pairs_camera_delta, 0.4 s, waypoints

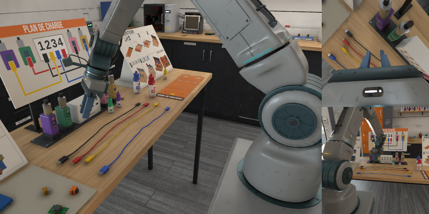R -243 17 760, -34 91 25, -43 -39 81, 28. Base. Camera 427, 0 -91 -42

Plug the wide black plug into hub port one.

position x=-26 y=+53 z=-87 rotation rx=-0.1 ry=-26.9 rz=-13.0 | base forward=+0 left=+0 turn_left=+0.0
